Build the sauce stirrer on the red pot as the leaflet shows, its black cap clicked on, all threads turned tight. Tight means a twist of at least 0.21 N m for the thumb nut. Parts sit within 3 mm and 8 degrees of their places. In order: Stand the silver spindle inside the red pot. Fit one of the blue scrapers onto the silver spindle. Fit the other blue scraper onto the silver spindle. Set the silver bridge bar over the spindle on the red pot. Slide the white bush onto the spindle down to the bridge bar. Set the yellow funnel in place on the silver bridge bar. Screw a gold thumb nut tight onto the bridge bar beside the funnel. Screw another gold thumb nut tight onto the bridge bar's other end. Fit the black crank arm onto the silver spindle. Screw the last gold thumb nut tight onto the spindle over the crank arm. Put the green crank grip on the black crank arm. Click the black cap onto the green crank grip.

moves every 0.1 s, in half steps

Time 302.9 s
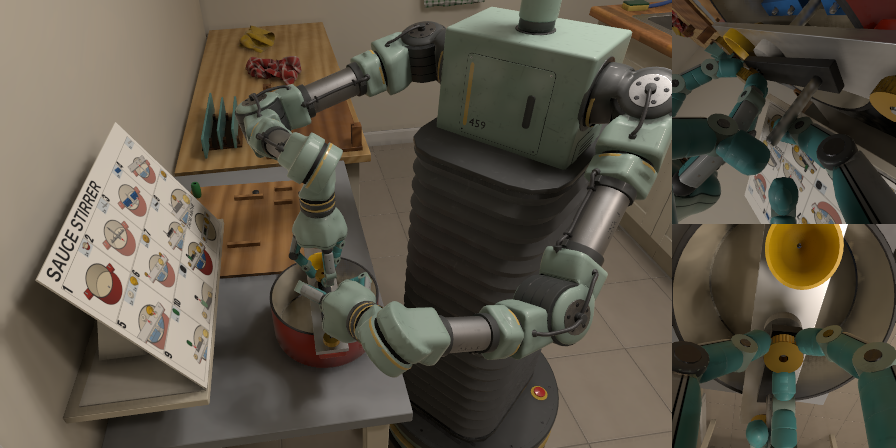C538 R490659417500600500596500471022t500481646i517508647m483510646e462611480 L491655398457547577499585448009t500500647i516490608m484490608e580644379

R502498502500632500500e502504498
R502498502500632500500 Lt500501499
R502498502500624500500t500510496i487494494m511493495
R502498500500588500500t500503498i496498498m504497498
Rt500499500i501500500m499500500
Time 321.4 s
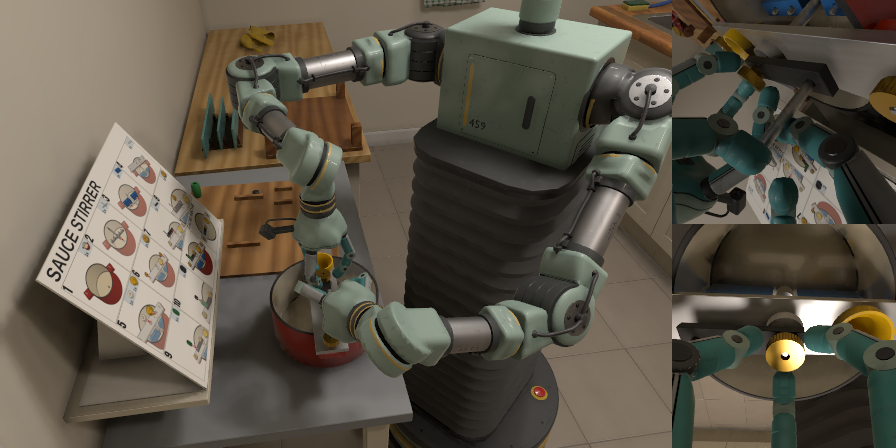C538 R490659417500600500525500597034t500475646i522512647m478513647e460591479 L491655398457547577499585448010t500499646i516490608m484490608e580644379

R502496502500364500500
R504496500500364500500
R502498500500364500500
R502498502500362500500
R502498502500362500500
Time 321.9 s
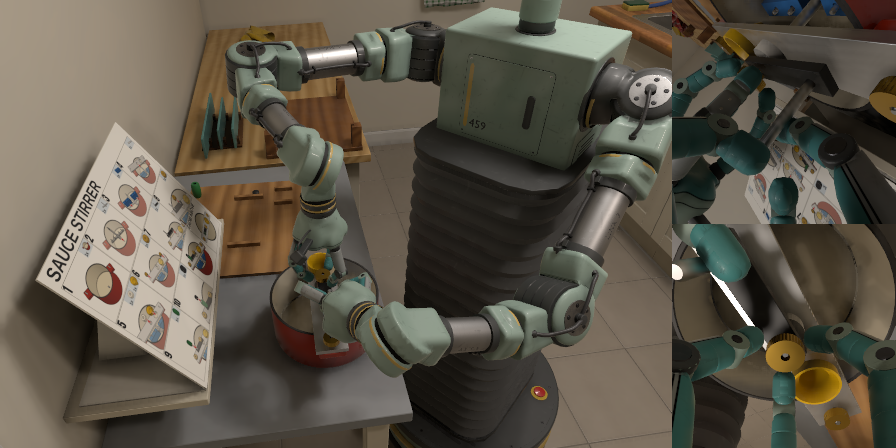C538 R490659417500600500429499571034t500475646i522512647m478513647e460584478 L491655398457547577499585448010t500499646i516490608m484490608e580644379

R502496502500364500500
R502496500500364500500
R502496502500364500500
R502498502500362500500
R504498502500362500500
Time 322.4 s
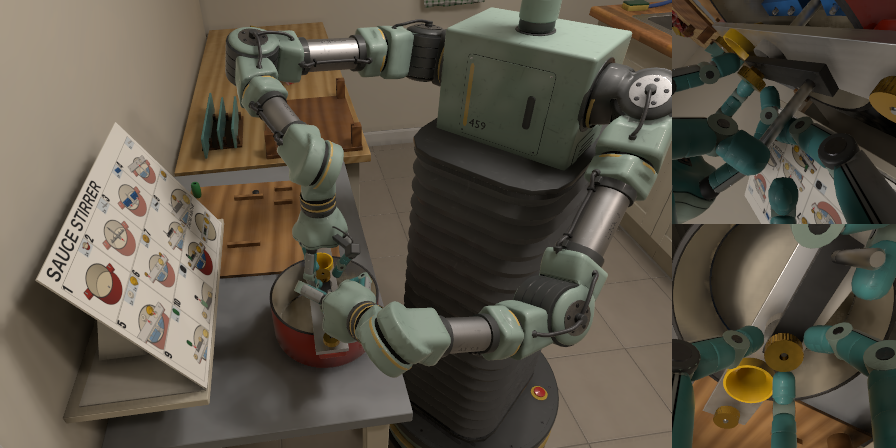C538 R490659417499600500403499475034t500475646i522512647m478513647e461578477 L491655398457547577499585448010t500499646i516490608m484490608e580644379

R504498500500362500500
R502498500500364500500
R502496502500364500500
R502496502500372500500
R502496502500408500500
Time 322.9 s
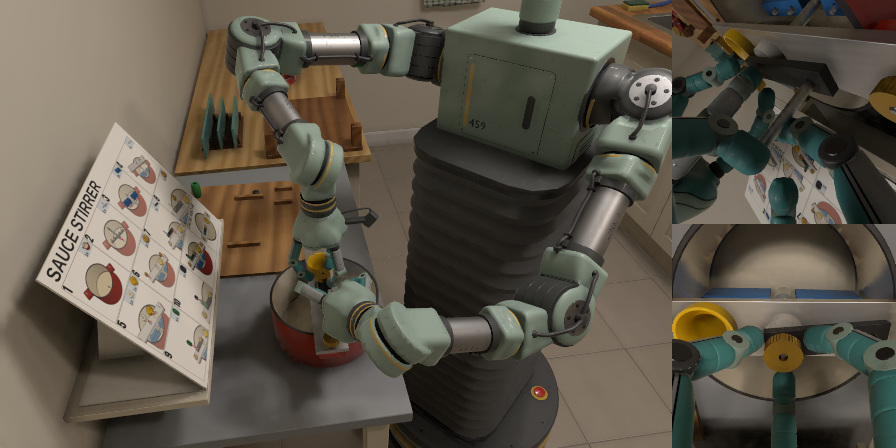C538 R490659417500600500471500404034t500475646i522512647m478513647e463573476 L491655398457547577499585448010t500499646i516490608m484490608e580644379

hold
hold
Rt500504500i496498500m504498500
Rt500505500m505497500
Rt500505500i496498500
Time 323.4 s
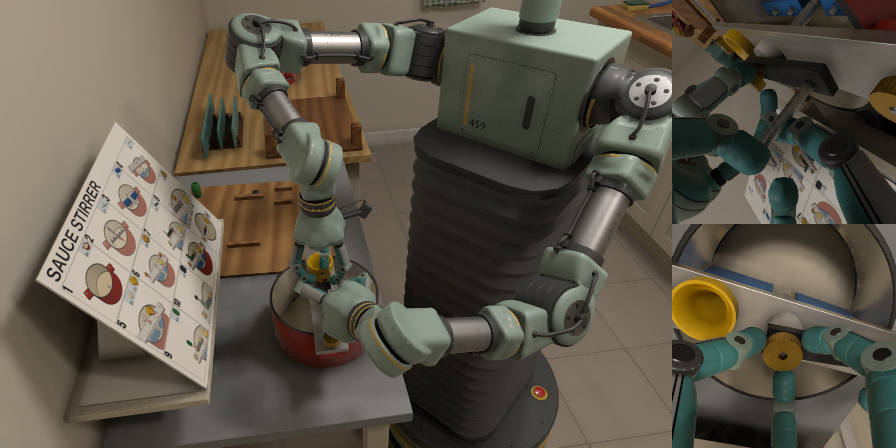C538 R490659417500600499491499400028t500478647i519511647m481511647e463572476 L491655398457547577499585448010t500499646i516490608m484490608e580644379

Rt500505500i496497500m505497500
Rt500499500i496497500m501500500
Rt500503499i496498499m504497498
Rt500508496i491495495m511494494
Rt500513494i486493492m516491491
Rt500510496i489494494m512493494
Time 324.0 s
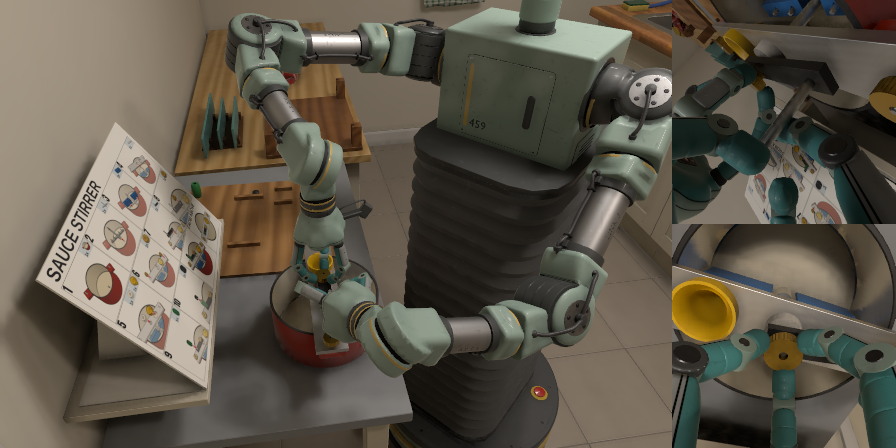C538 R490659417500600500491500400023t500480646i517509647m483510647e463572476 L491655398457547577499585448010t500499646i516490608m484490608e580644379

hold
hold
hold
R504498502500546500500
R502498502500592500500
R502498502500626500500
